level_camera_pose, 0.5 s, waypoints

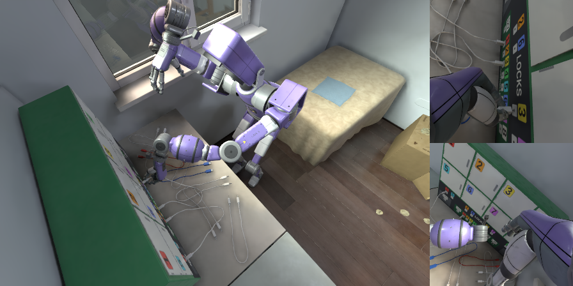R -203 517 616, 0 100 0, -66 0 -75, 96, tips 15 -12 123, 21 106 124, 4 106 125, -13 107 122. L -389 884 378, -84 52 -16, -51 -67 54, 0, tips 14 -38 124, 16 -59 125, 6 -45 63, -10 -42 56. Base. Camera 1006, -6 84 54, 100 7 0
R449629404500600500434500425096t500500500i500500500m500500500r500500500 L403721345416552484449433554000t500500500i500500500m500500500r500500500 B500500500

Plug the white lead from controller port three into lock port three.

L400720344416551485449433554000t506468484i507532483
